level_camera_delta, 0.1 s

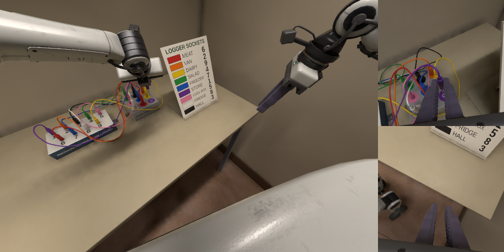R 259 301 347, -22 97 14, 51 -1 86, 18. L -180 294 489, -21 71 68, 95 -1 30, 12. Base. Camera 1303, 0 76 65, 100 0 0

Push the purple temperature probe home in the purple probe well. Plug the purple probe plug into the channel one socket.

R500500500 L500511499500500500489 B500500500
